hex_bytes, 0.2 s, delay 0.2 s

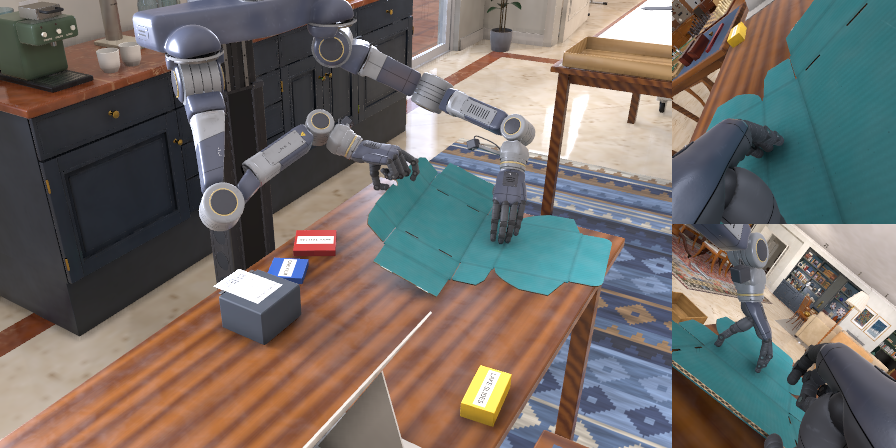R 135 710 1502, 44 89 -13, 86 -45 -25, 36, tips 15 12 111, 15 82 113, 6 43 74, -10 40 66, -21 39 59. L 370 820 1488, -6 100 -1, 24 3 97, 96, tips 16 9 122, 21 -106 124, 3 -108 125, -12 -107 122, -28 -104 102. Base. Camera 1596, -1 48 88, 100 3 0

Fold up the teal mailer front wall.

7CD9AC7AB800800800AF18008008008008008008008008008008008008008008007FB7FE80380080080001380080080080080080080D806800800800800800800800800800800
